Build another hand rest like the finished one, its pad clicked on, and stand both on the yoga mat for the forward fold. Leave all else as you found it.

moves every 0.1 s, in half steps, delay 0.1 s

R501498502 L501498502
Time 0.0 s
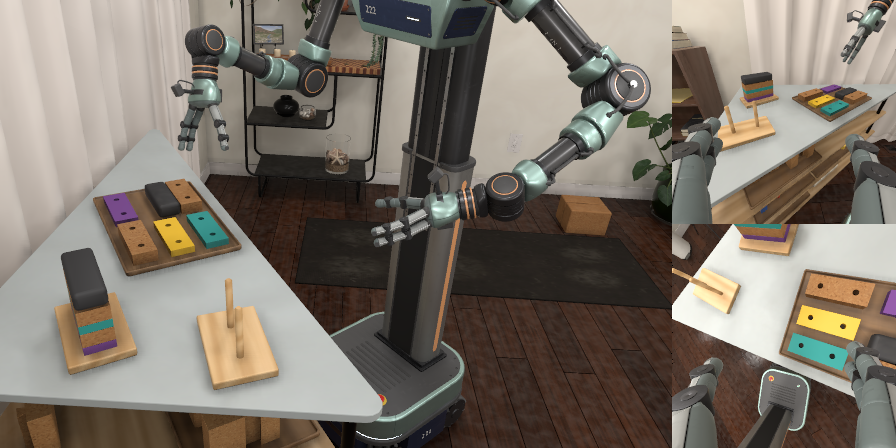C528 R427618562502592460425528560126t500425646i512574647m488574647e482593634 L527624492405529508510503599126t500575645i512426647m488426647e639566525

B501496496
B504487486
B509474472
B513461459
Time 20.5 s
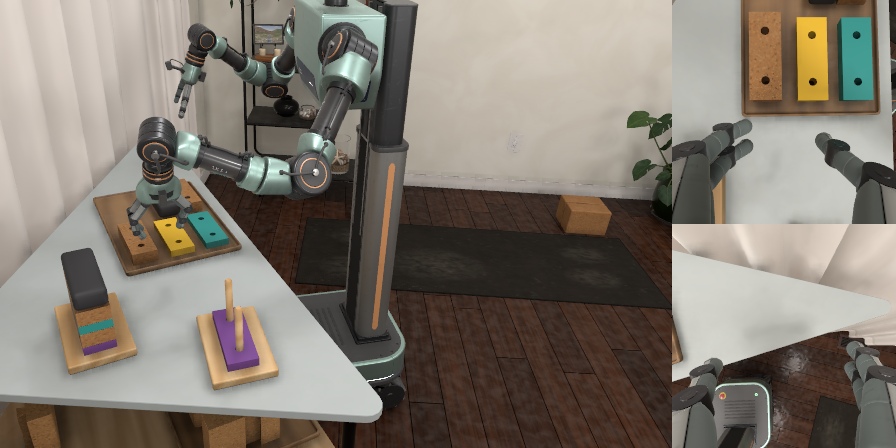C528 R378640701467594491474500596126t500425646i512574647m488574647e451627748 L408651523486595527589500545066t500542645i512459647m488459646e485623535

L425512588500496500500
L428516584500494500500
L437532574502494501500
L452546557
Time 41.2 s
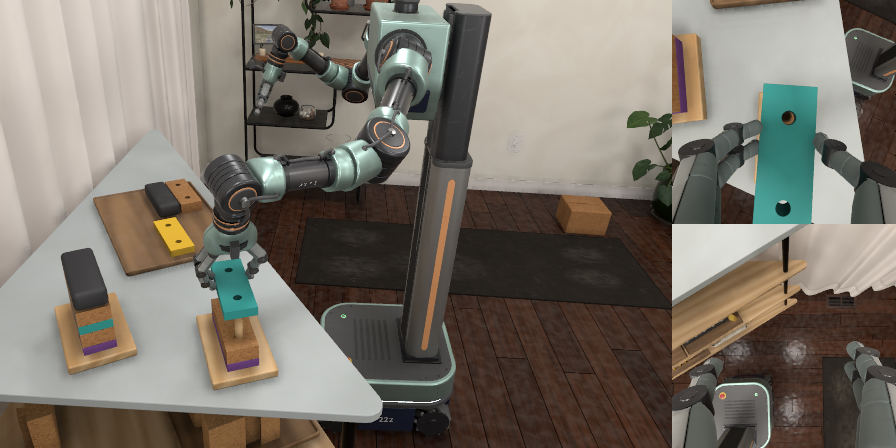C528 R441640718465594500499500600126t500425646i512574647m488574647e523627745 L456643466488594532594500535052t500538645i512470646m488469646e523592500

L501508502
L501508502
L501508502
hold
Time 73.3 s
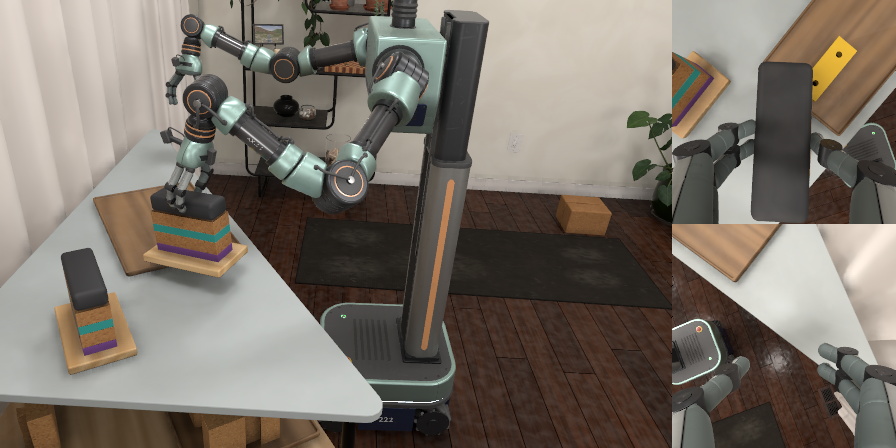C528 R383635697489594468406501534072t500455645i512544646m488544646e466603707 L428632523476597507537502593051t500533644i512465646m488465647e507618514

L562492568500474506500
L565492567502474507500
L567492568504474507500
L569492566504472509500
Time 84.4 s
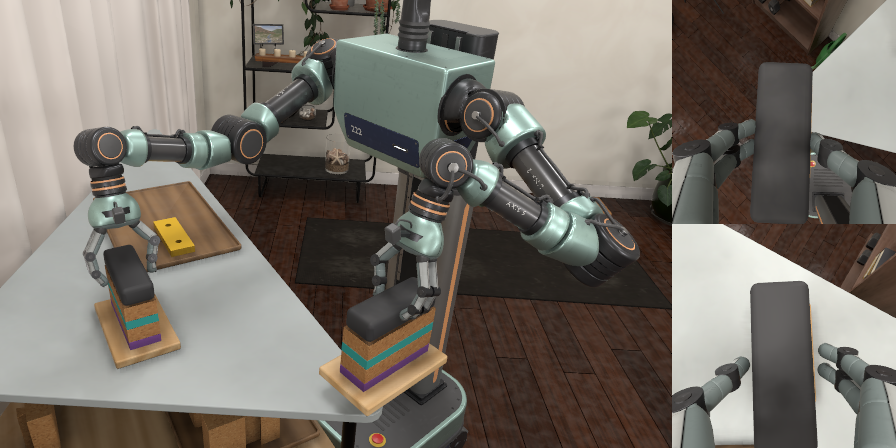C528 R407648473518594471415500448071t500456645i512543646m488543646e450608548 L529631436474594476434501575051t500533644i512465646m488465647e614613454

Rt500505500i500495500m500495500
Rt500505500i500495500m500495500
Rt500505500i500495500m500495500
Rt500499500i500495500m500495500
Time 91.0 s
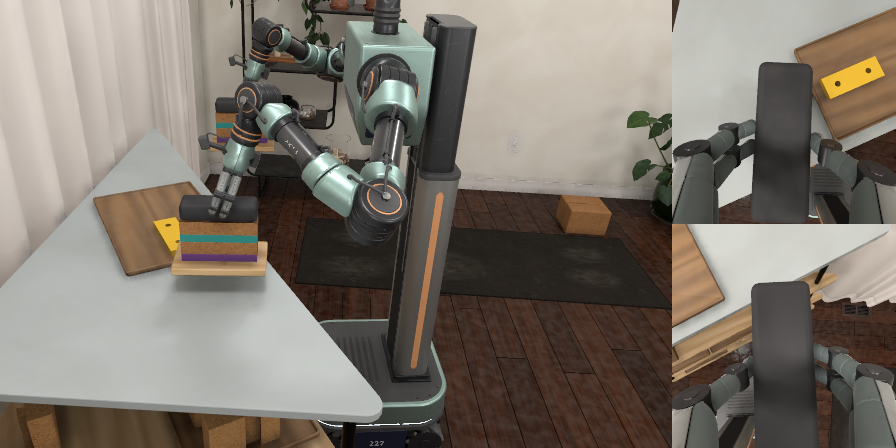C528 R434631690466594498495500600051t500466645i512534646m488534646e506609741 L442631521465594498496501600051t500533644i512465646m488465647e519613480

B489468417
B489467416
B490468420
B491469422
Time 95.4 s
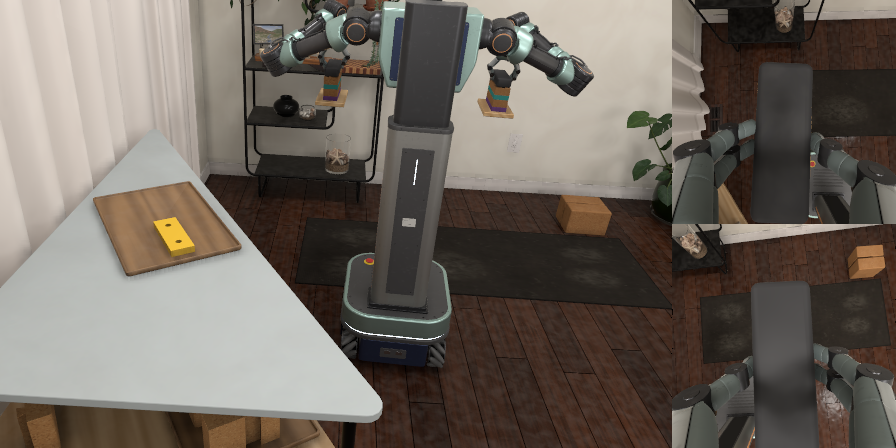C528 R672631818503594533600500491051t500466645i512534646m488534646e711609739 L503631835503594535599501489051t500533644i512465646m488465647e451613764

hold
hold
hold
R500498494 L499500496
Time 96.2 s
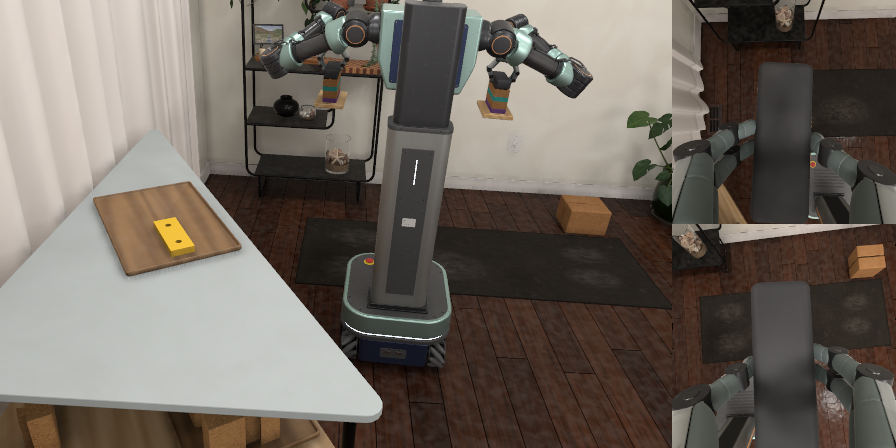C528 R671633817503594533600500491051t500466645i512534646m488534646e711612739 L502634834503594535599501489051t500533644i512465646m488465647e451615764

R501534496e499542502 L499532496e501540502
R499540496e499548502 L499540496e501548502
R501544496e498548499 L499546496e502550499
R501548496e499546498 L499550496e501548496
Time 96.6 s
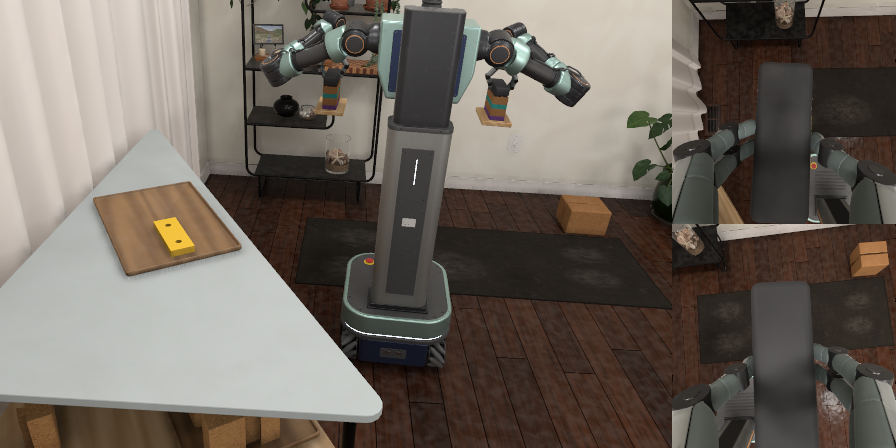C528 R671641818503594533600500491051t500466645i512534646m488534646e711620739 L502642835503594535599501489051t500533644i512465646m488465647e451623764

R501546496e499544498 L499544496e501544498
R500538494e500544500 L499538496e502542501
R500536494e499544502 L499536496e501544502
R499534496e499544504 L499536496e501544502
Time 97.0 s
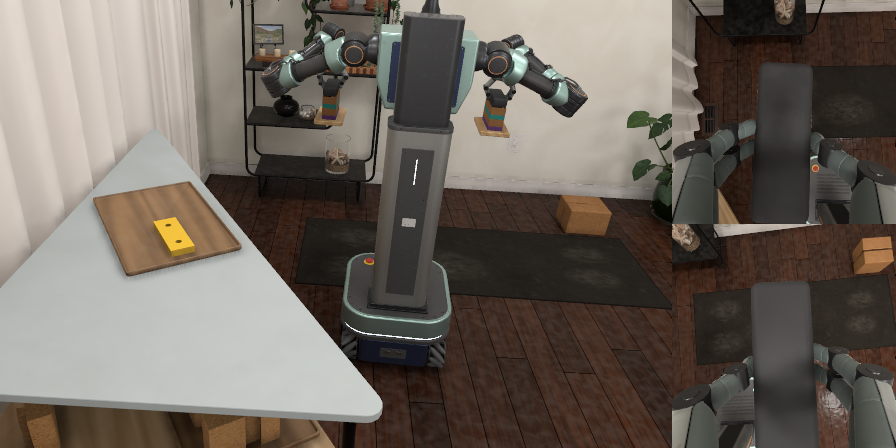C528 R671652818503594533600500491051t500466645i512534646m488534646e711629738 L502652835503594535599501489051t500533644i512465646m488465647e451633763

R501538496e499544502 L499536496e501544502
R501536496e499544504 L499534496e501544504
R501538496e499546504 L499536496e501546504
R499538496e499546504 L499538498e501546502
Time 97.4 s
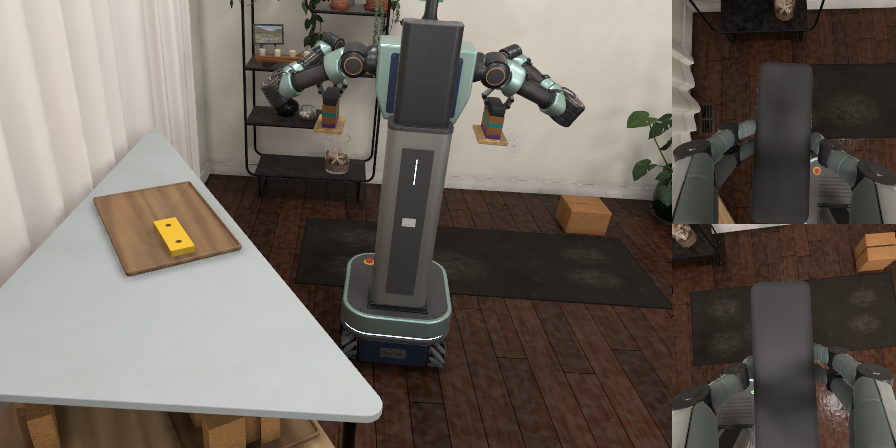C528 R671661818503594533600500491051t500466645i512534646m488534646e711638738 L502661835503594535599501489051t500533644i512465646m488465647e451642763

R499538496e499546502 L497538497e501544502
R499538496e499544502 L499540496e501546502
R501538496e499544502 L499538496e501546502
R501534496e499544504 L499536496e501544502
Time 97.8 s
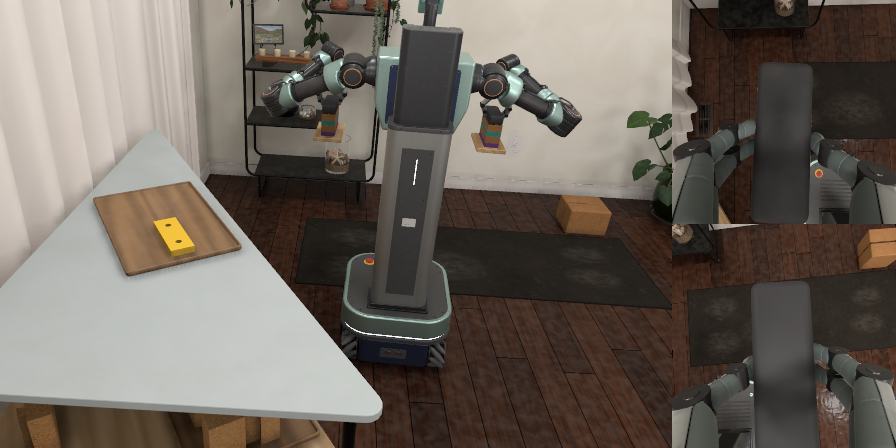C528 R671670818503594534600500491051t500466645i512534646m488534646e711648738 L502671835503594535599501489051t500533644i512465646m488465647e451651763

R501538496e499546502 L499538496e501544502
R499538496e499546502 L499538496e501544502
R499536496e499544502 L499536496e501544502
R501538496e499544502 L499538498e501544502
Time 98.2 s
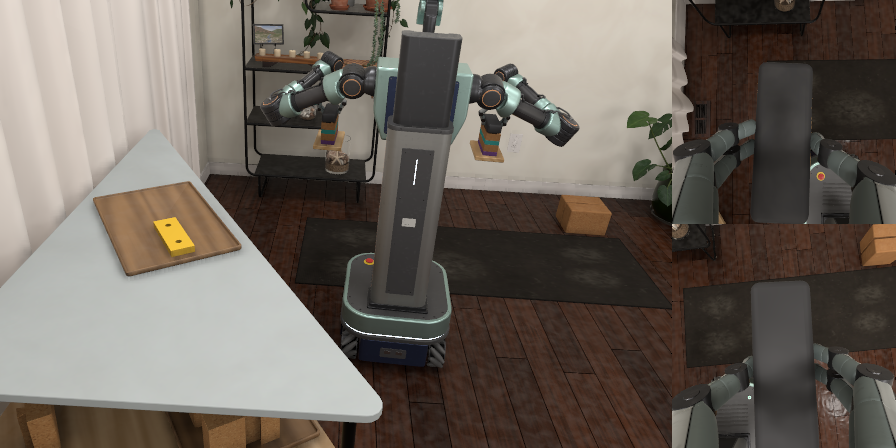C528 R671679818503594533600500491051t500466645i512534646m488534646e711657738 L502680835503594535599501489051t500533644i512465646m488465647e451660763

R501538496e499544502 L499538498e501544502
R501536496e499544502 L499536496e501544502
R499536496e499544502 L499536496e501544502
R499536496e499544502 L499536496e501544502
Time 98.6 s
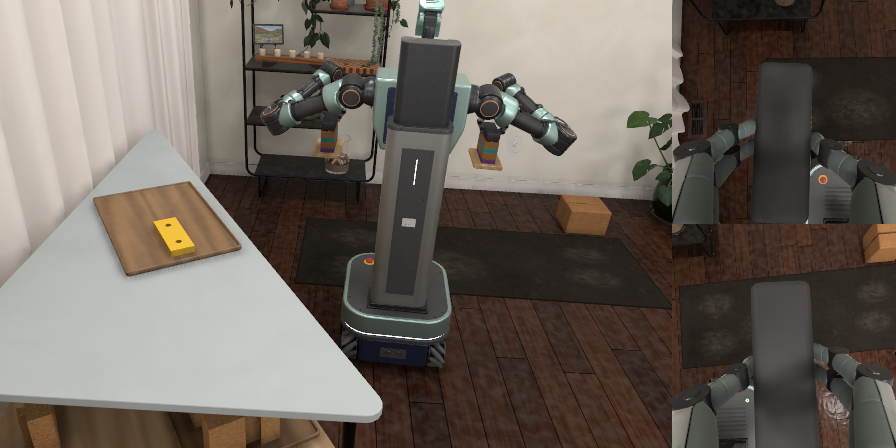C528 R671688818503594533600500491051t500466645i512534646m488534646e711666738 L502689835503594535599501489051t500533644i512465646m488465647e451669763

R501538496e499544502 L499538498e501544502
R501540496e499546502 L499540496e501546502
R501538496e499546504 L499538496e501546502
R499538496e499548504 L499538496e501546502
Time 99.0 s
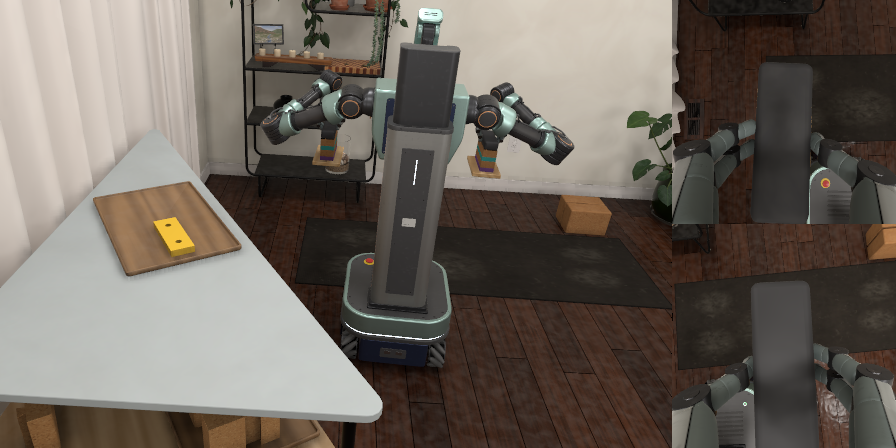C528 R671698818503594533600500491051t500466645i512534646m488534646e711675738 L502698835503594535599501489051t500533644i512465646m488465647e451679763

R499542496e499548502 L499542498e501548502
R501540498e499548502 L499540498e501548502
R501540498e499546502 L499540498e501546502
R501540496e499548502 L499540496e501548502
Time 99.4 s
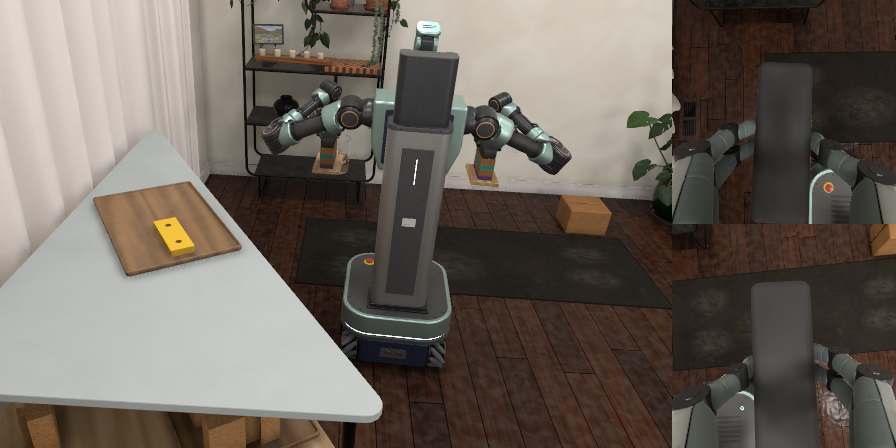C528 R671707818503594534600500491051t500466645i512534646m488534646e711685738 L502707835503594535599501489051t500533644i512465646m488465647e451688763

R501542496e499548502 L499542496e501548502
R501540496e499548502 L499540496e501548502
R501536498e499548504 L499536498e503548505
R499530496e498546506 L499530498e502546507
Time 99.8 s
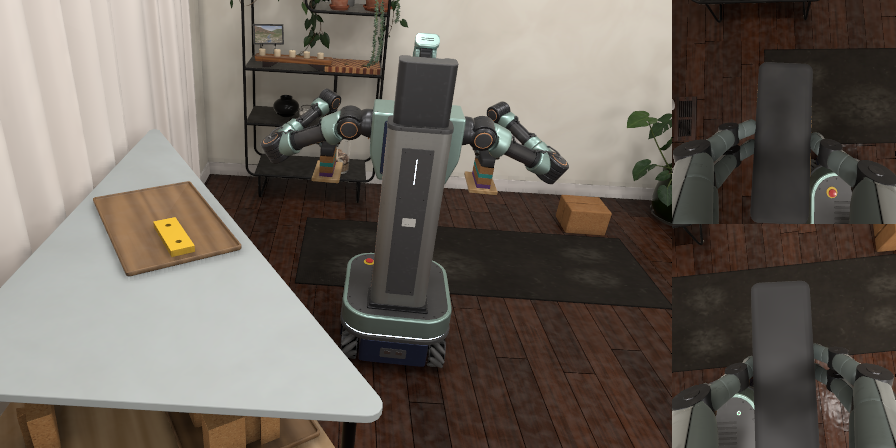C528 R671717818503594533600500491051t500466645i512534646m488534646e711695738 L502717834503594535599501489051t500533644i512465646m488465647e450698763

R499524496e498538506 L499524498e502538507
R501516496e499528504 L499516496e501528504
R501510498e498520501 L499510496e502520501
hold
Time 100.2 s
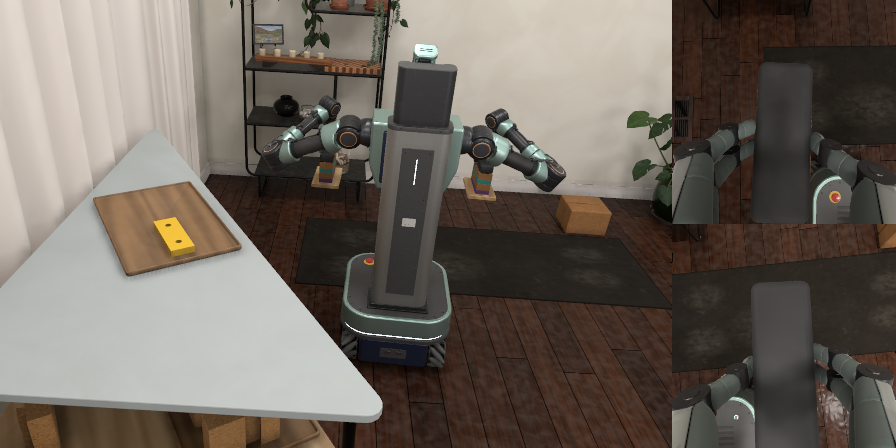C528 R671723817503594533600500491051t500466645i512534646m488534646e711703739 L502724835503594535599501489051t500533644i512465646m488465647e451706764

L501498498
R501496496
hold
hold
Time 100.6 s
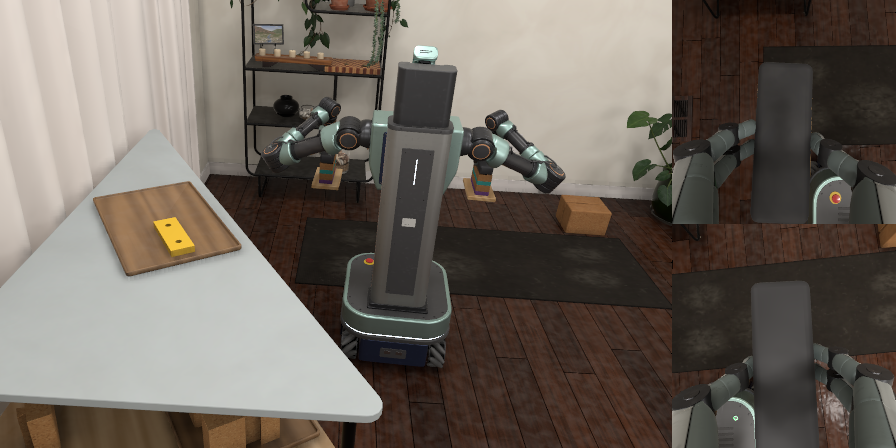C528 R671724817503594533600500491051t500466645i512534646m488534646e711703739 L502725835503594535599501489051t500533644i512465646m488465647e451707764

hold
R493512502501500502500 L504514501502500499500
R487532509501500504500 L513538506503498497500
R477562517501498511500 L521566514506496493500
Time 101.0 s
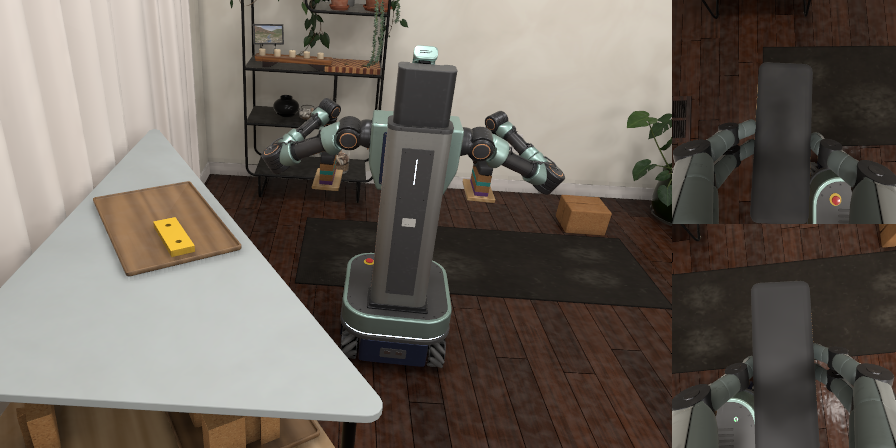C528 R671727818502594534600501491051t500466645i512534646m488534646e710705739 L503727835503593536599501489051t500533644i512465646m488465647e451708764

R471582523503498513500 L526584517506496491500
R466594526502498515500 L525594513506494493500
R463598529502498517500 L528596510505494495500
R463600529502498515500 L529594508
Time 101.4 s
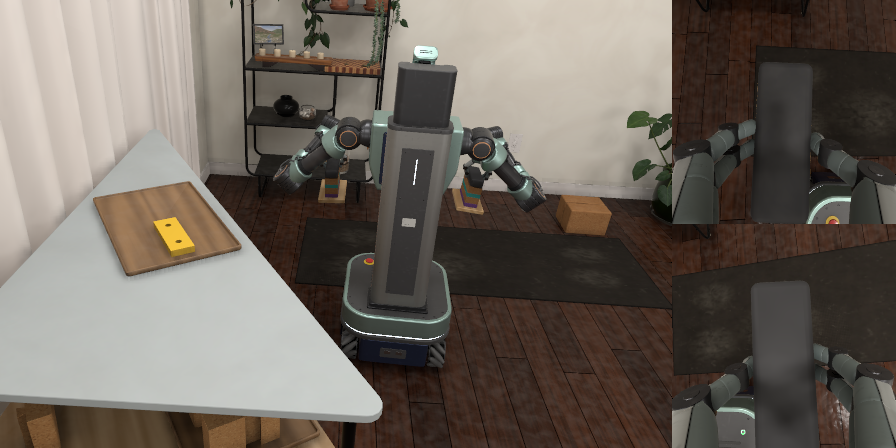C528 R664745824493594534599511492051t500466645i512534646m488534646e697725739 L508746839507592539600496493051t500533644i512465646m488465647e464727758

R466596528504498509500 L528588510502496501500
R464596528 L532588513
R461596529502500499500 L536590514501496502500
R461594531502500492500 L539590517499498502500
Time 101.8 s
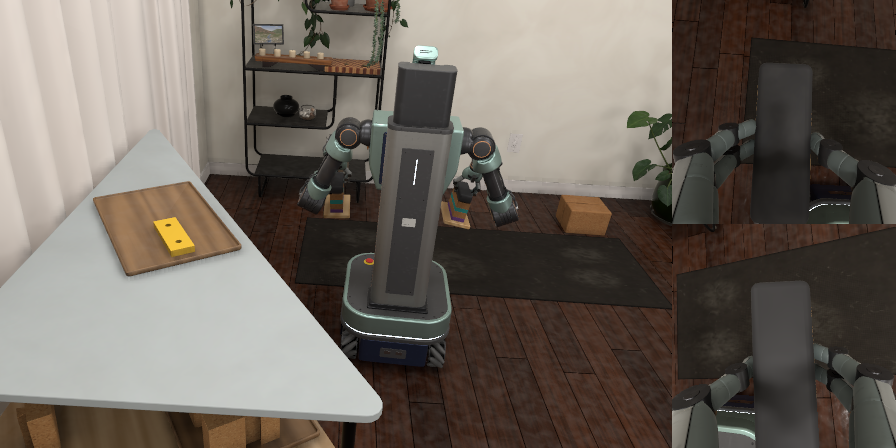C528 R657767830487593535598516493051t500466645i512534646m488534646e675742737 L514766841506592540600496495051t500533644i512465646m488465647e487744750

R461596531501498488500 L542592520499500504500
R461596529500498484500 L547590519497500505500
R463596529500498484500 L550586515497502505500
R463598529500498484500 L553586510497504505500
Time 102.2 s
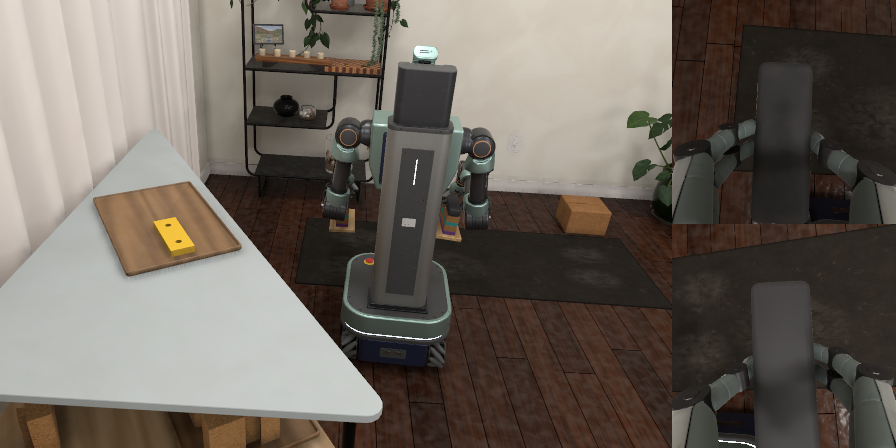C528 R649788836495594534600507494051t500466645i512534646m488534646e649750738 L524786845502593537600499496051t500533644i512465646m488465647e511751747

R466598528501498488500 L550586505497504505500
R470598525502500492500 L542590505
R478594521 L531592508
R483592516 L523596508
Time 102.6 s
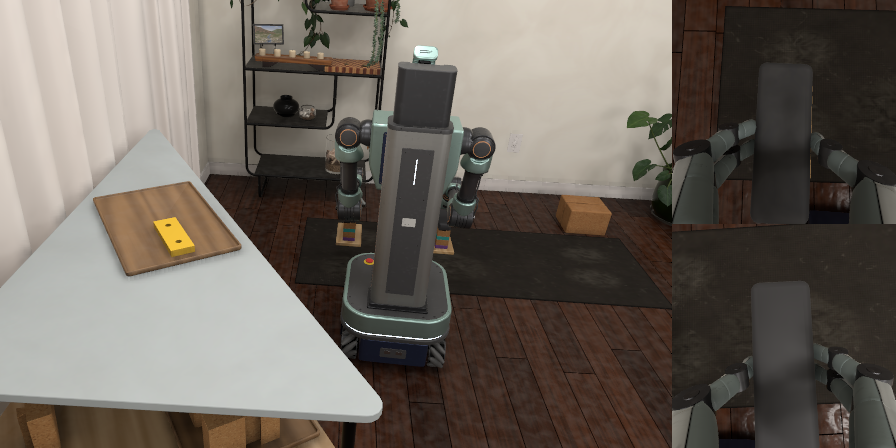C528 R642811842502594534600500495051t500466645i512534646m488534646e635751742 L533807847501594535600502494051t500533644i512465646m488465647e525751747

R490586514502500501500 L517592507
R493582511 L512586503
R496578507 L508582502
R499566504 L503570503
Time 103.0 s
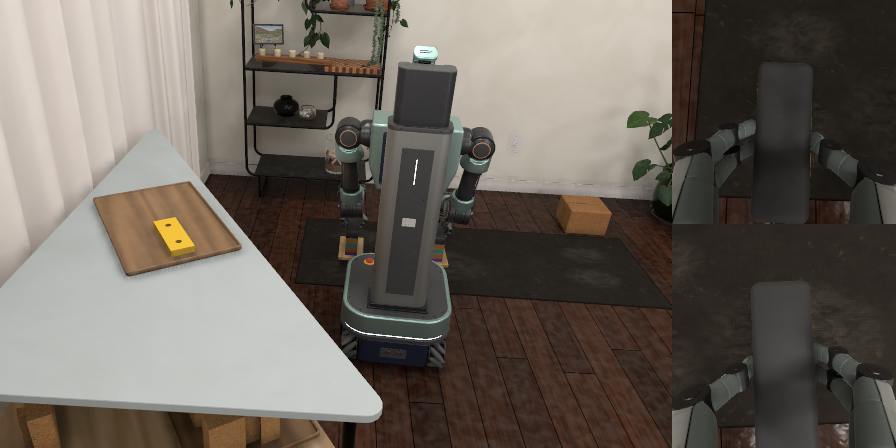C528 R639830844502594534600500496051t500466645i512534646m488534646e634749748 L537827848501594535600502494051t500533644i512465646m488465647e527750751

R503554503 L500560500
R504538501 L501542498
R502524499t500539485 L501526498
R501506498 L500506500
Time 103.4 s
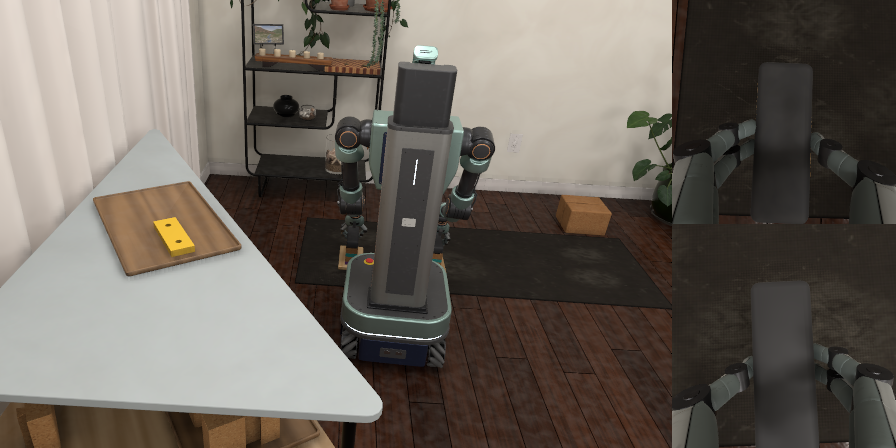C528 R639842845502594534600500496051t500466645i512534646m488534646e635748755 L537840849501594535600501494051t500533644i512465646m488465647e527750757

hold
L498494499
L498494499500498500500
R500494500
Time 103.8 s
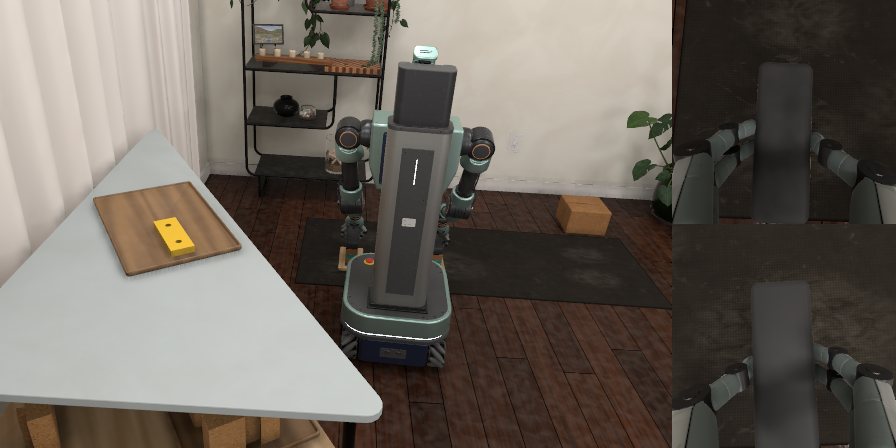C528 R639843845502594534600500496051t500465645i512534646m488534646e635747756 L537841849501594535600501494051t500533644i512465646m488465647e527749758

hold
hold
hold
R499494502 L502494501
R499494504 L501494502
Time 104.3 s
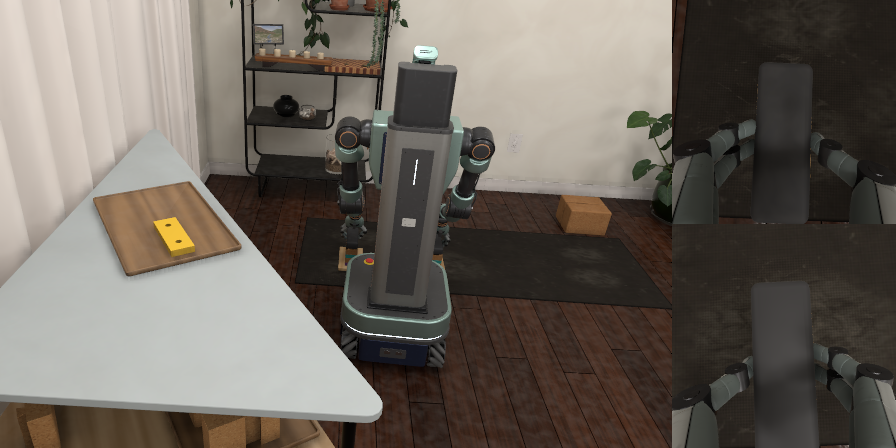C528 R639843845502594534600500496051t500465645i512534646m488534646e635747756 L537841849500594535600501495051t500533644i512465646m488465647e527749758

hold
hold
hold
hold
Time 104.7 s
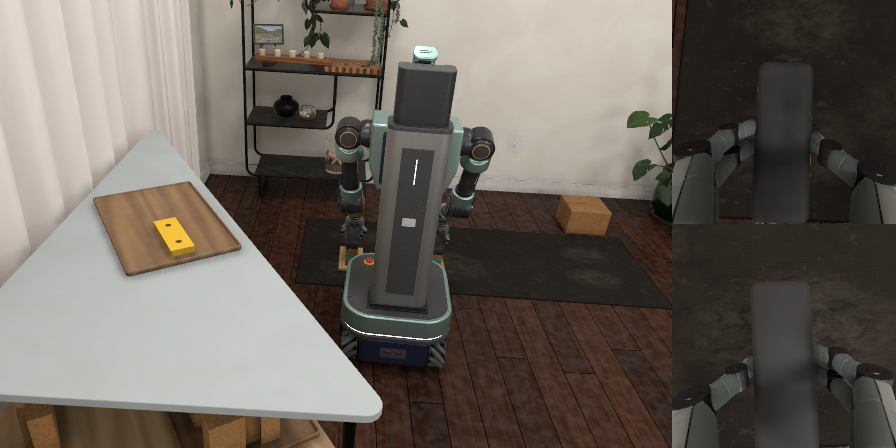C528 R639843845502594534600500496051t500465645i512534646m488534646e635747757 L537841849501594535600501495051t500533644i512465646m488465647e527749759

R500496500 L500496500
R500500500 L500500500
R500504500 L500504500
R500504500 L500504500
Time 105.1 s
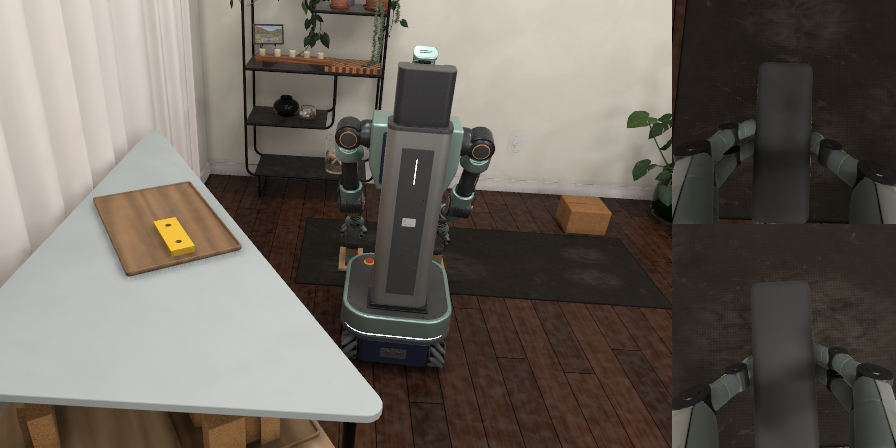C528 R639844845502594534600500496051t500465645i512534646m488534646e635747757 L537841849501594535600501495051t500533644i512465646m488465647e527749759

R500504500 L500504500
R500504500 L499506498
R501506498 L499506498
R501506498 L500506500
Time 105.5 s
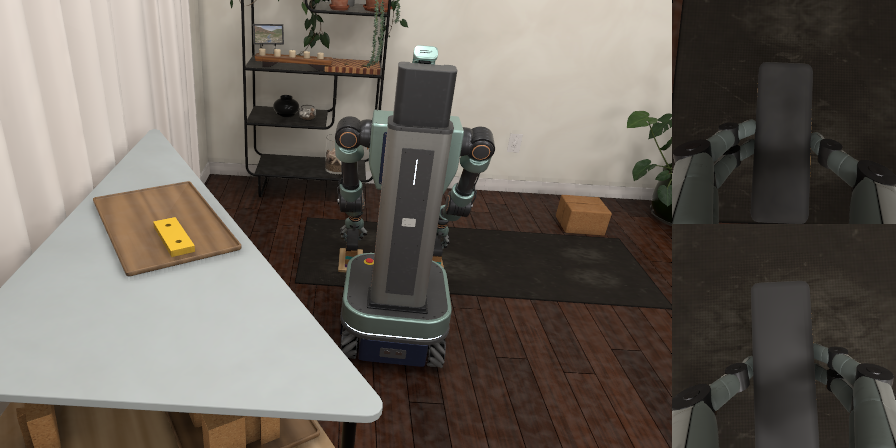C528 R639846846502594534600500496051t500465645i512534646m488534646e636746760 L537844849500594535600502495051t500533644i512465646m488465647e527749761

R500506500 L502504501
R501492498 L500494500
hold
L500494500
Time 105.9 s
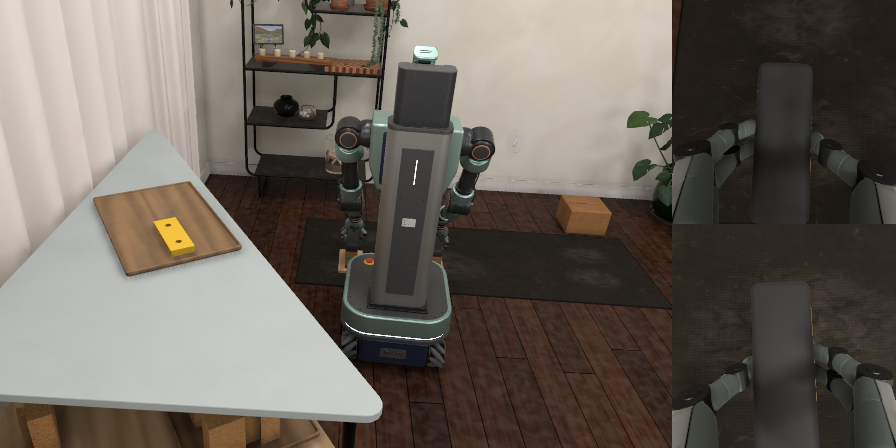C528 R639847845502594535600500496051t500465645i512534646m488533646e636746760 L537845849500594535600502495051t500533644i512465646m488465646e527749761

hold
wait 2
R500500500t500523494i500481495m500481495 L500500500t500477494i500519496m500519496
R500504500t500502500i500498500m500498500 L500504500t500498500i500502500m500502500
R501504498t500499500i500501500m500501500 L500506500t500501500i500499500m500499500
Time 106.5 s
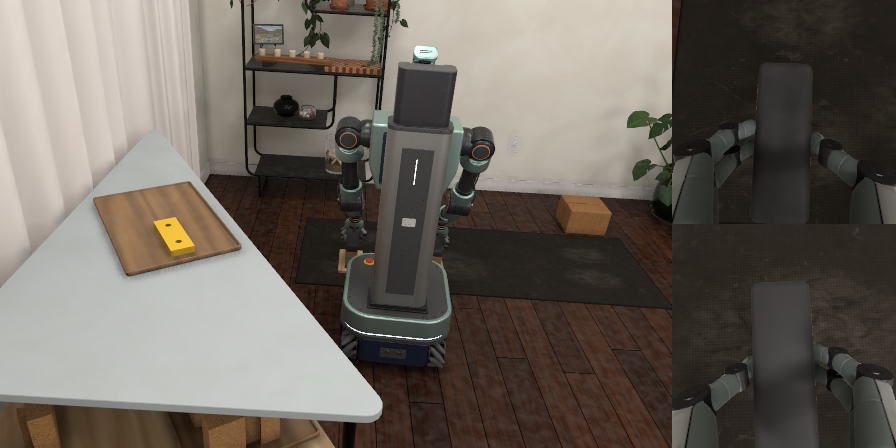C528 R639847846502594535600500496051t500465645i512534646m488534646e636746761 L537845849500594535600502495052t500533644i512465646m488465646e527749761

R501504498t500498500i500503500m500503500 Lt500502500i500497500m500497500
Rt500498500i500504500m500504500 Lt500503500i500496500m500496500
R501498498t500495500i500507500m500507500 L499498498t500507500i500493500m500493500
R501478498t500491500i500509500m500509500 L499478496t500510500i500493500m500493500
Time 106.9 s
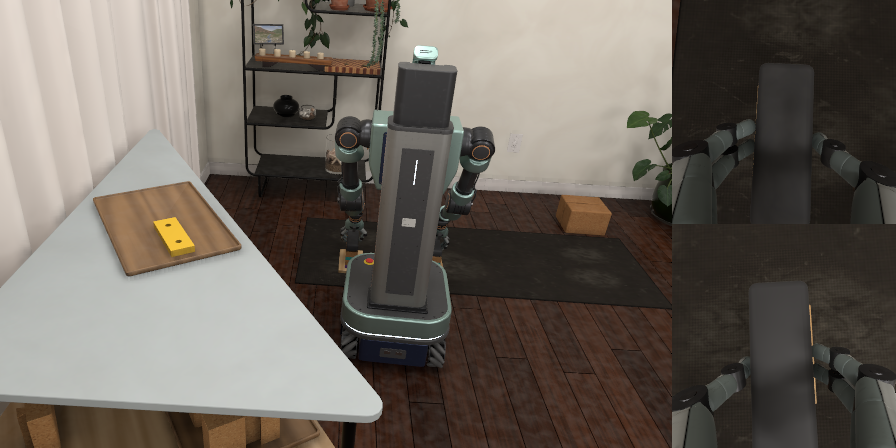C528 R639848846501594535600500496058t500461645i512536646m488536646e636745761 L537845850501594535600501495058t500537645i512462647m488462647e527748762

R499454496t500492500 L501456496t500508501
R498426493t500496500 L501430498t500504501
R499406489 L500410500
R497396479t500501500 L500398500
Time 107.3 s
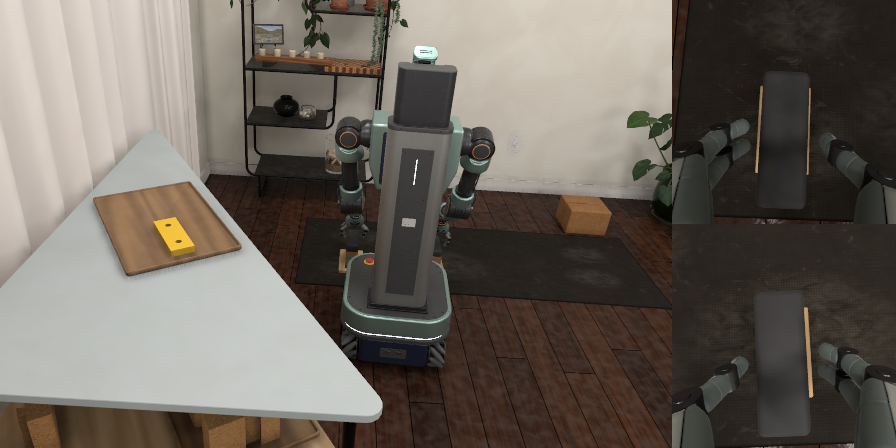C528 R639839845502594535600500496074t500453645i512544646m488544646e635748754 L537837849501594535600501495074t500546645i512456647m488456647e527750757

R496402468 L501400498
R495406464 L501402498
R497418466 L501416498
R497440474 L500438500
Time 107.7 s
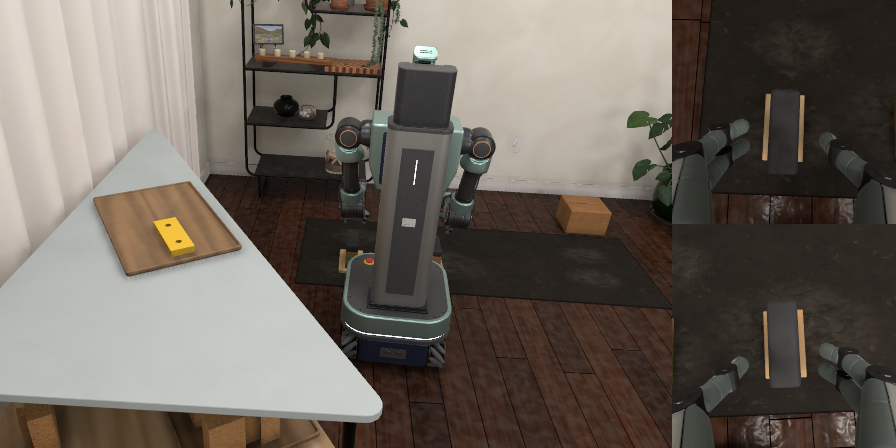C528 R638819839502594535600500495074t500454645i512545646m488545646e631751741 L537817849501594535600501495074t500546646i512455647m488456647e528750750

R498456483 L500456500
R500476492 L500476500
hold
L500498500
